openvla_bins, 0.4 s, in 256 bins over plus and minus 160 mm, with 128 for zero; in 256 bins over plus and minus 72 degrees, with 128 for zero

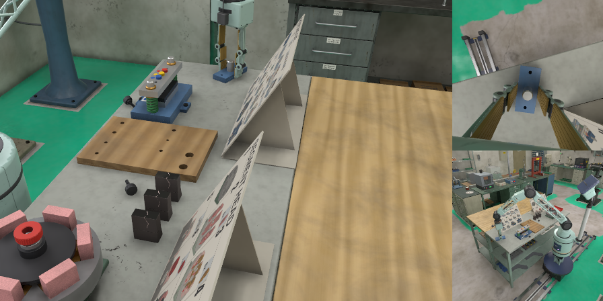R 15 -290 1573, -2 83 56, 80 35 -49, 55. Base. Camera 1515, 2 -83 -56

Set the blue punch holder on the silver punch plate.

126 117 117 128 128 128 64 128 128 128
